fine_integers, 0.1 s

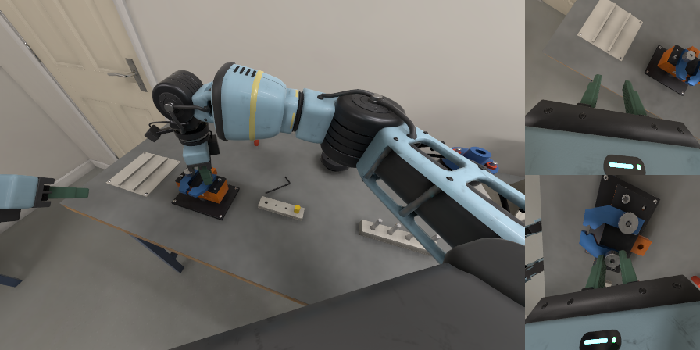R 534 47 104, 0 0 -100, 100 1 0, 24. L 498 313 160, 57 -15 -81, -26 -97 -1, 38. Base. Head -14 47. Camera 193 -19 446, 66 -16 -73, -24 -97 0
53445,4744,10407,-22082,-22279,4,2381,49752,31260,16013,28954,-3849,9403,3811,0,0,0,-2404,8202

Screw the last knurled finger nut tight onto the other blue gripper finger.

53441,4724,10410,-24849,-19071,-123,49,49755,31291,16024,28952,-3850,9404,3811,9,19,-1,-2390,8192
